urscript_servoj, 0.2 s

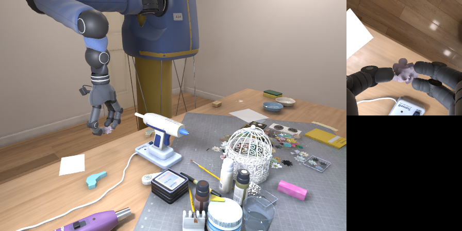R joints 101 91 -113 95 -78 -1 -21, 516 -805 822, -1 1 -100, -43 90 1, 30, tips 0 -28 159, 15 25 160, -15 24 160. Torso joints 679. Camera 1229 -1184 1205, -65 66 -39, 71 70 1
servoj([1.7670, 1.5843, -1.9760, 1.6537, -1.3655, -0.0130, -0.3721])
rq_move(205)
set_thumb([0.000, -0.028, 0.159])
set_index([0.015, 0.025, 0.160])
set_middle([-0.015, 0.024, 0.160])
set_torso([0.679])

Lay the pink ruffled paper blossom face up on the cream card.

servoj([1.7387, 1.5549, -1.9561, 1.5085, -1.3547, 0.0094, -0.4854])
rq_move(229)
set_thumb([0.000, -0.026, 0.158])
set_index([0.015, 0.023, 0.159])
set_middle([-0.015, 0.022, 0.159])
